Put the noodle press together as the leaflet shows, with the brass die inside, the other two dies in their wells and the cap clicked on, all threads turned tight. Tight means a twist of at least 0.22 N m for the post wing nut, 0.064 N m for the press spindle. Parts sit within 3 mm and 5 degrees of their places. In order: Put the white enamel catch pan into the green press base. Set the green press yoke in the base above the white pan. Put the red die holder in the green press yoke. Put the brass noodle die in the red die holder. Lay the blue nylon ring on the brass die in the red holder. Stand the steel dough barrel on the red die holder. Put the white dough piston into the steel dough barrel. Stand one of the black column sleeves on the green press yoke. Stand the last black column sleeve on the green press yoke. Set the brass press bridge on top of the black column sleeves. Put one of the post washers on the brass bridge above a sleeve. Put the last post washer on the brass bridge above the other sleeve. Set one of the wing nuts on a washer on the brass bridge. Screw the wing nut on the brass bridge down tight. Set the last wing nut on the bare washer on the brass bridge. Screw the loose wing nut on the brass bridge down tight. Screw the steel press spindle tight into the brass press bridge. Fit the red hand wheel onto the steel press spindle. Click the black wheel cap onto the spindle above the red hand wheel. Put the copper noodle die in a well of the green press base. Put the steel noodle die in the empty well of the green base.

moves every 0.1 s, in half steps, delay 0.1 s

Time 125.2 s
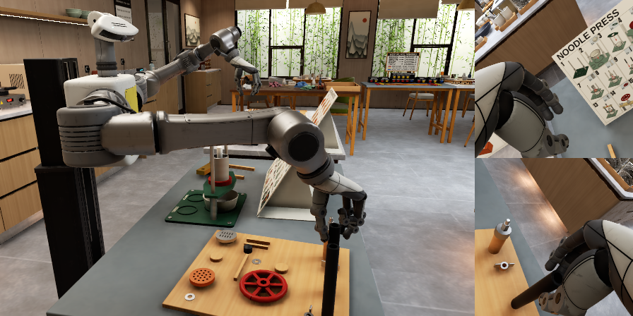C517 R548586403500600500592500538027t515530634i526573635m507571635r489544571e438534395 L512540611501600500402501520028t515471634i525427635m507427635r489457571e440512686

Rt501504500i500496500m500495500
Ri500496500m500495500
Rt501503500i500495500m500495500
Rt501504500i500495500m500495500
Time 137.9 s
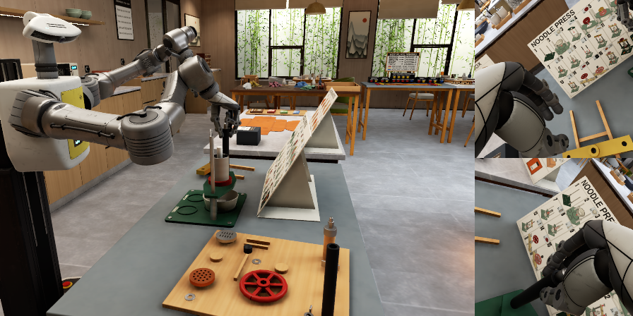C517 R491565533501600499583500555014t516535634i525564635m507564635r489547560e450545437 L465540604500600500402500520028t515471634i525427635m507427635r489457571e394512679

Rt500499500i501500500m500501500
Ri500501500
Rt500500499m500501499
Rt500499500i499502500m500501500
Rt499495500i500506500m500506500r500499501
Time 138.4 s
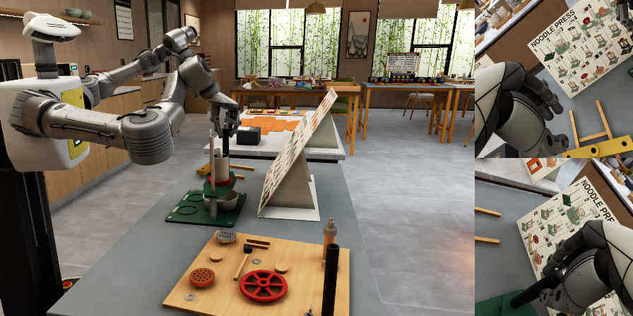C517 R491565533501600499583500555018t516533634i526566635m507567635r489547560e450545437 L465540604500600500402500520028t515471634i525427635m507427635r489457571e394512679

Rt499492500i500509500m500508500r500498505
Rt499495500i500507500r500497507
Ri500503500r500498507
Rr500499506
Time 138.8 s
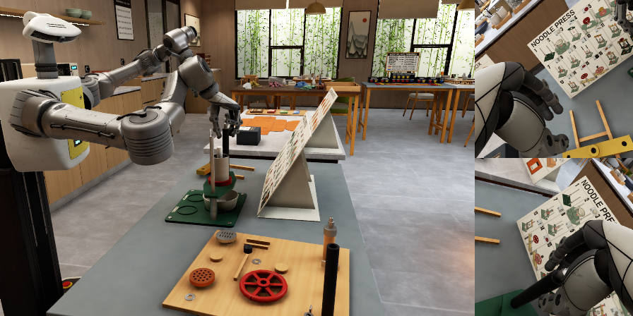C517 R491565533501600499583500555033t515526634i526575635m507575635r489544567e450545437 L465540604500600500402500520028t515471634i525427635m507427635r489457571e394512679

hold
R500490498
R502476496
R515474479
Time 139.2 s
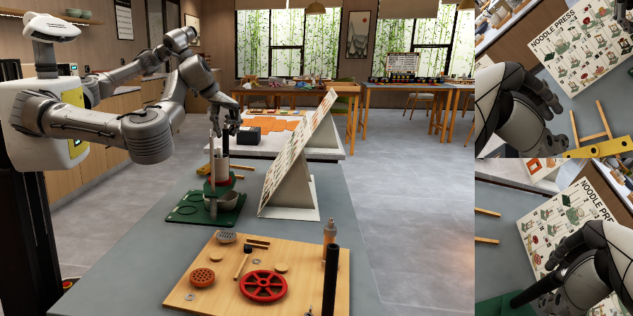C517 R492563533501600499583500555033t515526634i526575635m507575635r489543571e450543438 L465540604500600500402500520028t515471634i525427635m507427635r489457571e394512679

R533486456
R552498434t499497500i500504500m500504500
R565502419t499495500i500506500m500506500
R566504415t499495500
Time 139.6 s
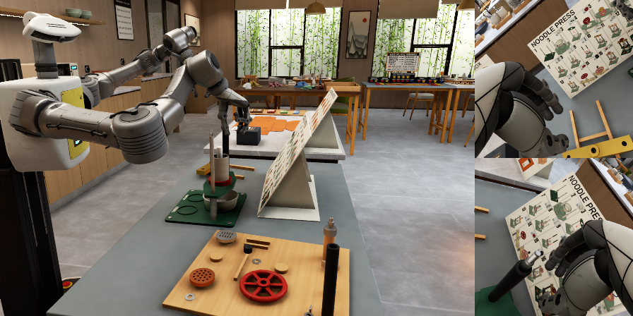C517 R502562521501600499583500555038t514524634i526578635m507578635r489543571e446543430 L465540604500600500402500520028t515471634i525427635m507427635r489457571e394512679

R566506413
R564506413500504498500
R564508411500510498500
R560510410500512500500
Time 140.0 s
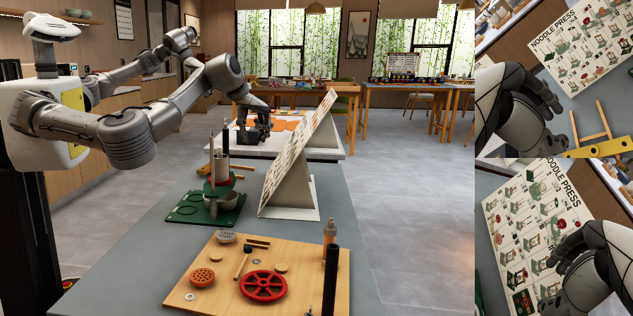C517 R517563502501600500585500553044t514521634i526581635m507581635r489543571e442543424 L465540604500600500402500520028t515471634i525427635m507427635r489457571e394512679

R554512406500514500500
R543514403500516498500e478500473
R527514398500518498500e472498466
R513512395500520498500e467498462
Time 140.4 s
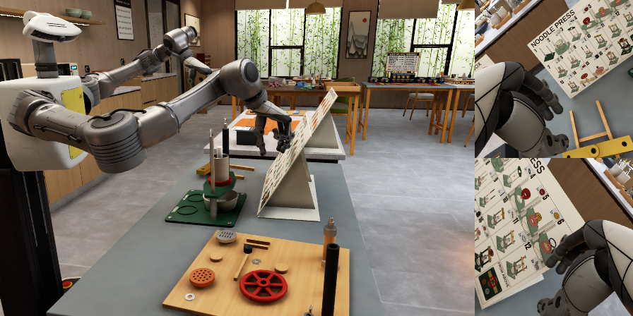C517 R527567481500600500590500543044t514521634i526581635m507581635r489543571e437543417 L466540604500600500402500520028t515471634i525427635m507427635r489457571e394512679

R505508391500520498500
R503504392500520500500
R503504392498520500500
R506502391498520500500
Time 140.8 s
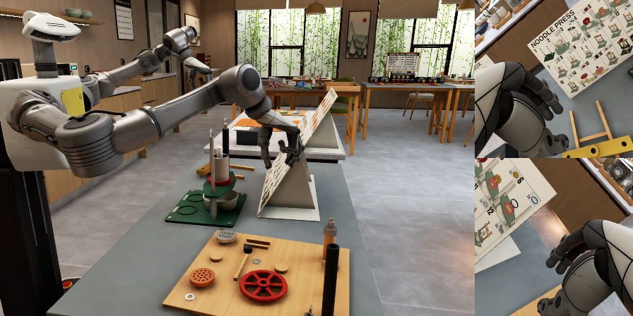C517 R528569457500600500596500529044t514521634i526581635m507581635r489543571e428542409 L465540603500600500402500520028t515471634i525427635m507427635r489457571e394512679

R510500391500520500500
R515498393500520500500
R517498395498520500500
R517498395498520500500
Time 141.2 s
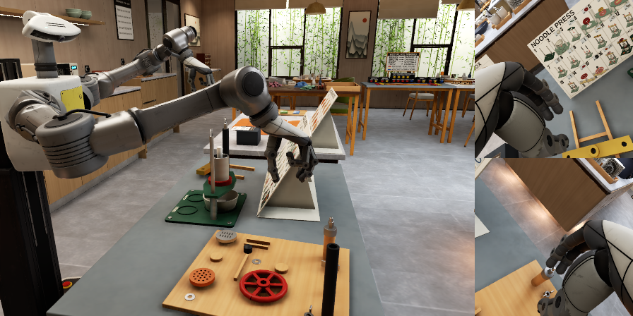C517 R532569430500600500599500512044t514521634i526581635m507581635r489543571e424540405 L465540603500600500402500520028t515471634i525427635m507427635r489457571e394512679

R517498393500520498500e500492498
R519496392500518498500e504490504
R519496394498518498500
R521498396498518500500
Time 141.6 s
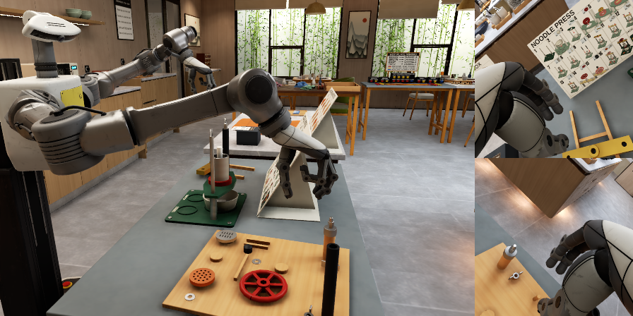C517 R535569409500600501600500500044t514521634i526581635m507581635r489543571e424538405 L465540603500600500402500520028t515471634i525427635m507427635r489457571e394512679

R521498396498516500500
R521498398498514498500
R521498400498512498500
R517504423498510498500
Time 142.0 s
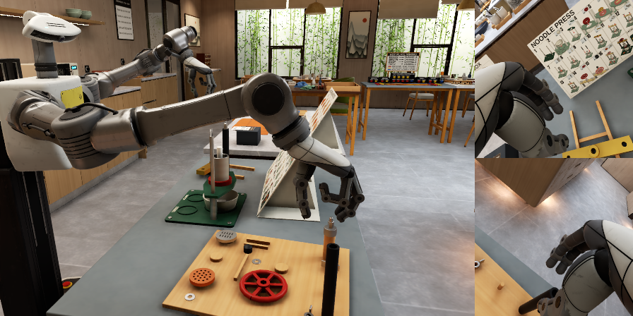C517 R541570384500600502599500489044t514521634i526581635m507581635r489543571e433536413 L465540603500600500402500520028t515471634i525427635m507427635r489457571e394512679

R511512455
R505510482
R500502498496500500500
hold
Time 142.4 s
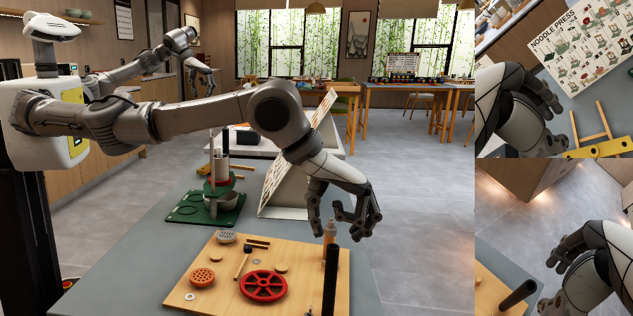C517 R542572380500600501599500487044t514521634i526581635m507581635r489543571e440533421 L466540603500600500402500520028t515471634i525427635m507427635r489457571e394512679

hold
hold
hold
R495518516
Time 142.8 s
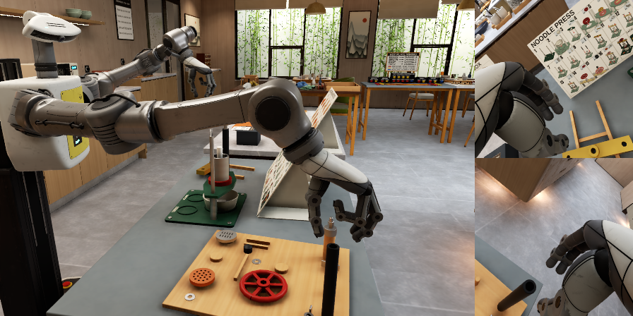C517 R542572380500600500599500487044t514521634i526581635m507581635r489543571e440533421 L466540603500600500402500520028t515471634i525427635m507427635r489457571e394512679

R494540528
R493552521
R495550510
R496538506
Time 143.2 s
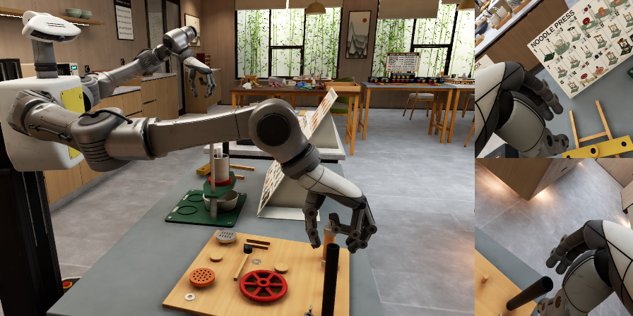C517 R542582383500600500599500487044t514521634i526581635m507581635r489543571e435542415 L465540603500600500402500520028t515471634i525427635m507427635r489457571e394512679

R496524504
R496510504
hold
R496498502
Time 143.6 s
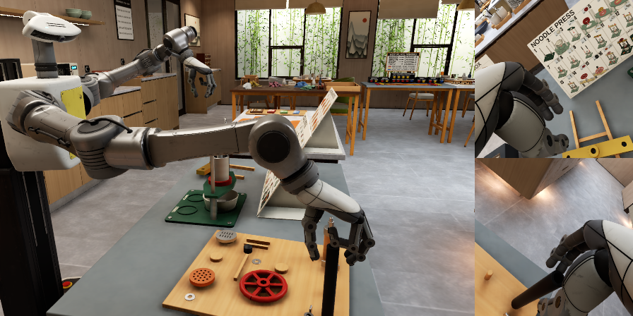C517 R542586384500600500599500488044t514521634i526581635m507581635r489543571e434544415 L465540603500600500402500520028t515471634i525427635m507427635r489457571e394512679

Rt501504500i500498500m500498500
Rt501507500i500495500m500495500
hold
Rt501505500i500495500m500495500
Rt501504500i500495500m500495500
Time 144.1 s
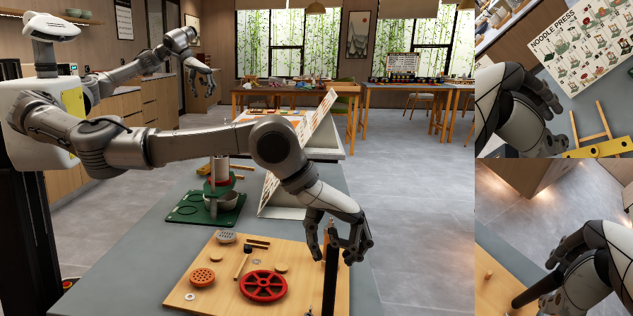C517 R542586384500600500599500488033t515527634i526576635m507576635r489543571e434544415 L466540603500600500402500520028t515471634i525427635m507427635r489457571e394512679

Rt501504500i500495500m500495500
Rt501504500i500495500m500495500
Rt501504500i500495500m500495500
Rt501504500i500495500m500495500
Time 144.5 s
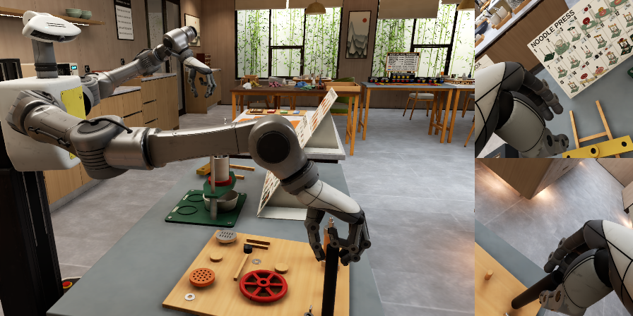C517 R542586384500600500599500488020t516533634i526569635m507569635r489543571e434544415 L466540603500600500402500520028t515471634i525427635m507427635r489457571e394512679

Rt501504500i500495500m500495500
Rt500502500i500495500m500495500
Rt500501500i499499500m500499500
Rt501508498i499497499m500498499
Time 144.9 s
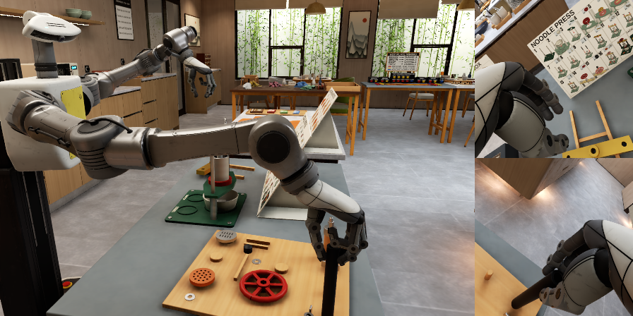C517 R542586384500600500599500488016t516533635i526565636m507565636r489543571e434544415 L465540603500600500402500520028t515471634i525427635m507427635r489457571e394512679

Rt502516495i498494498m500495497r500500497
Rt502520493i498491497m500492496
Rt502518493r500500497
Rt502518494i499489496m499491496r500500497
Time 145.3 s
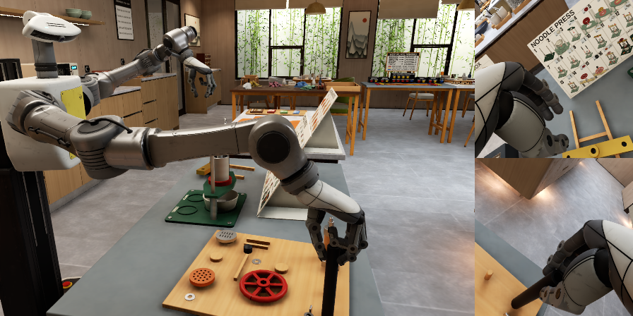C517 R542586384500600500599500488013t516536634i525566636m507565635r489544568e434544415 L466540603500600500402500520028t515471634i525427635m507427635r489457571e394512679

Rt501518494r500500497
Rt501518494r500500497
Rt501518494i498491497r500501497
Rt501518494r500501497
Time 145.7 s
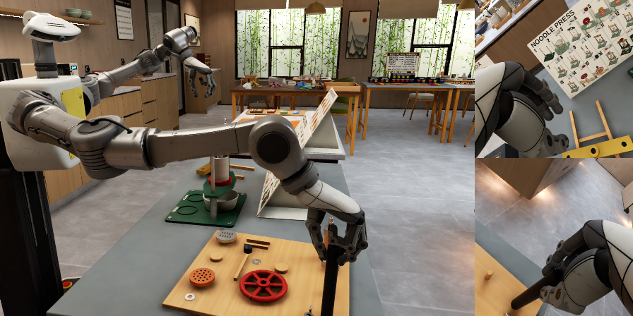C517 R542586384500600500599500488012t516537634i527564635m506565635r489544564e434544415 L466540603500600500402500520028t515471634i525427635m507427635r489457571e394512679

R496494504t501517494r500501497
R494494506t501517494r500501498
Rt501517494
Rt501517495r499502499
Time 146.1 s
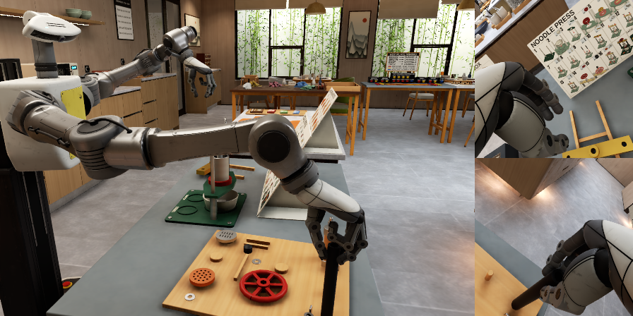C517 R542586384500600500599500487012t516537634i526564635m506564635r489545561e434544414 L466540603500600500402500520028t515471634i525427635m507427635r489457571e394512679

Rt501517495
Rt501517495
R496490504t501517494
R496470504t501517494
R496454504t501517494e506472506
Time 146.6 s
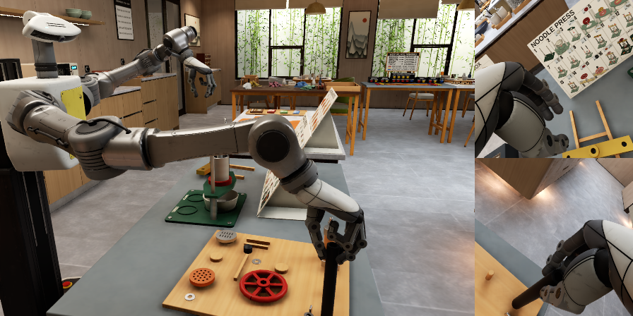C517 R542585384500600500599500488012t516537634i526564635m506565635r488547560e434543414 L466540603500600500402500520028t515471634i525427635m507427635r489457571e394512679

R492450507t500517494e502474500 Le504500498
R485450517t500517494
R475448542t500517494
R462448561t500517494i498490497
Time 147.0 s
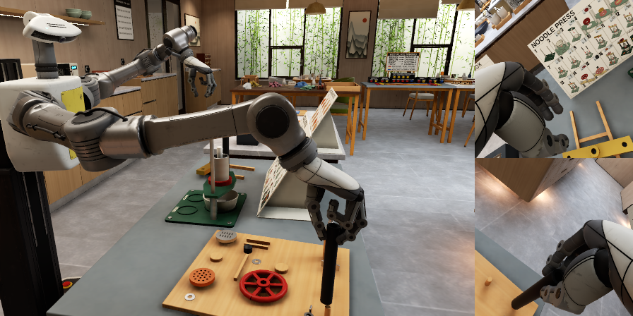C517 R540574387500600500599500487012t516537634i526564635m506565635r488547560e430539410 L466540603500600500402500520028t515471634i525427635m507427635r489457571e394512679

R455438575500500500500t500517494
R454434581t500517494
R452434584502496502500t500517494
R454434583502492502500t500517494
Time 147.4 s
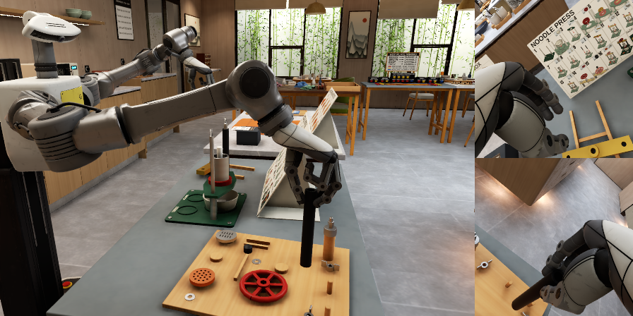C517 R530560405501600499599499488012t516537634i527564636m506565635r488547560e420535402 L465540603500600500402500520028t515471634i525427635m507427635r489457571e394512679

R454432581502486502500t500517494e483468491
R453432579502478502500t500517494
R453428579502474500500t500517494
R455428579502472502500t500517494
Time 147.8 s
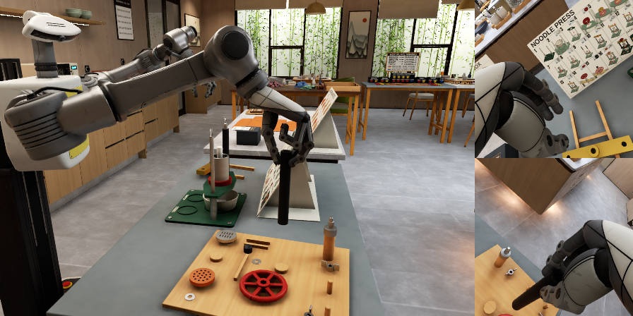C517 R522548420501600499600499500012t516537634i527564636m506565635r488547560e415528400 L465540603500600500402500520028t515471634i525427635m507427635r489457571e394512679

R457424575502470502500t500517494
R459422573502468502500t500517494
R459418571500468502500t499517494
R457416571500466502500t499517494
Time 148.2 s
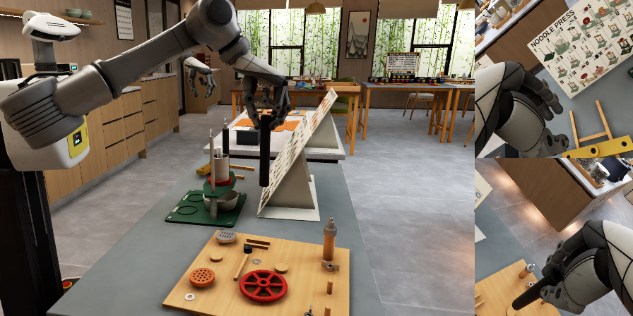C517 R513533436500600499598500521012t516537634i527564636m506565635r488547560e417523401 L466540603500600500402500520028t515471634i525427635m507427635r489457571e394512679

R457418571502466500500t499517494
R455422573502466500500t499517494
R451432580502466502500t499517494
R450446586502466502500t499517494
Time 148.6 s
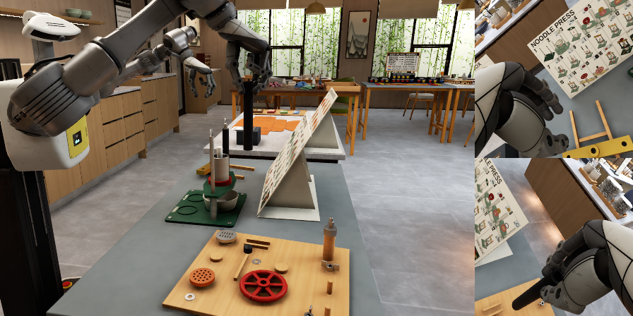C517 R503515453501600499588500547012t516537634i527564636m506565635r488547560e421518406 L465540603500600500402500520028t515471634i525427635m507427635r489457571e394512679

R446462592500468502500t499517494i497490496e522484523
R443476596500470502500t499517494
R443488598502472502500t499517494
R445496596502474500500t499517494
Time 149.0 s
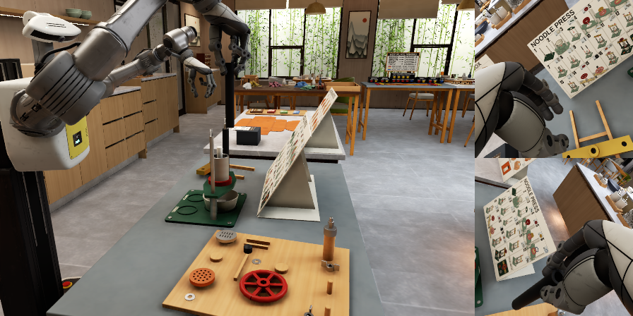C517 R493510471500600499577500564012t516536634i526564635m506564635r488547560e425515410 L465540604500600500402500520028t515471634i525427635m507427635r489457571e394512679

R446502592502476500500t499517494
R453508579502482502500t499517494
R469516550502490502500t499517494
R484518525502494502500t499517494m501492497
